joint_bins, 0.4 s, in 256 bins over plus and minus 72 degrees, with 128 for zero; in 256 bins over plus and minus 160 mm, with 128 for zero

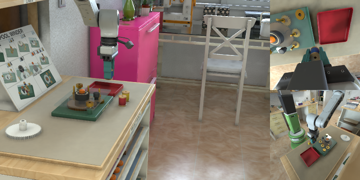R joints -26 91 123 107 -81 -58 -83, 684 -144 120, 0 0 -100, 0 -100 0, 31. Torso joints 512. Base. Camera 281 1294 554, 19 -93 -32, -98 -21 3

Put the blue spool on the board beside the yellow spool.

143 120 130 132 141 126 103 2 128 128 128 128
